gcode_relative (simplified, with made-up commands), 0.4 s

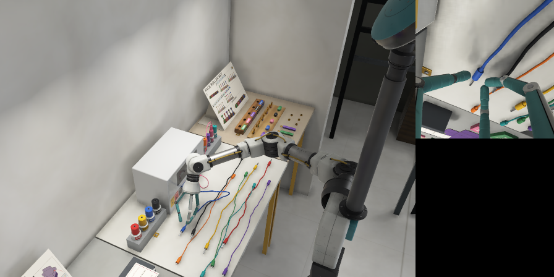R 648 -36 896, -12 49 -86, -99 -8 9, 18, tips 0 -33 199, 6 3 200, -6 3 199. Base. Camera -9 978 2341, 37 -69 -62, -88 -47 0

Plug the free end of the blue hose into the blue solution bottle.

G91 G1 X-0.9 Y8.5 Z-12.9 A0.1 B0.1 C-0.5 S17.8
